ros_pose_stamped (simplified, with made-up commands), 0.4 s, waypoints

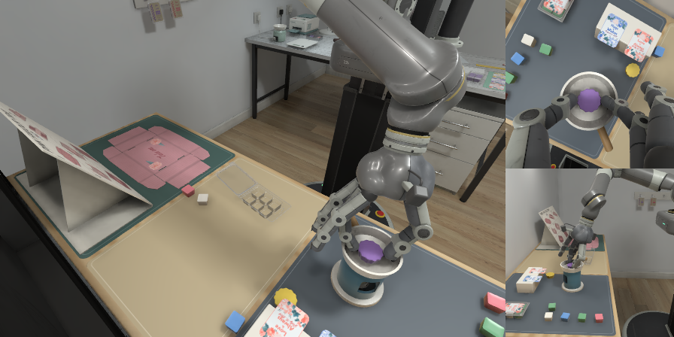R 598 264 128, 32 12 -94, 45 -89 4, 41, tips 0 -34 176, 30 95 176, 0 30 178, -30 95 176. Base. Camera 954 297 535, -58 -51 -63, -66 75 0
pose: {position: {x: 0.5984, y: 0.2644, z: 0.1276}, orientation: {x: -0.958, y: -0.230, z: -0.172, w: 0.023}}
gripper: {position: 0.0410}
thumb: {thumb_x: 0.0000, thumb_y: -0.0340, thumb_z: 0.1756}
index: {index_x: 0.0303, index_y: 0.0947, index_z: 0.1763}
middle: {middle_x: 0.0000, middle_y: 0.0303, middle_z: 0.1780}
ring: {ring_x: -0.0303, ring_y: 0.0948, ring_z: 0.1760}
base: {forward: 0.0000, left: 0.0000, turn_left: 0.000}

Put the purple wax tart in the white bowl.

pose: {position: {x: 0.5977, y: 0.2638, z: 0.1524}, orientation: {x: -0.957, y: -0.230, z: -0.173, w: 0.022}}
gripper: {position: 0.0537}
thumb: {thumb_x: 0.0000, thumb_y: -0.0419, thumb_z: 0.1756}
index: {index_x: 0.0303, index_y: 0.1117, index_z: 0.1669}
middle: {middle_x: 0.0000, middle_y: 0.0402, middle_z: 0.1780}
ring: {ring_x: -0.0303, ring_y: 0.1103, ring_z: 0.1680}
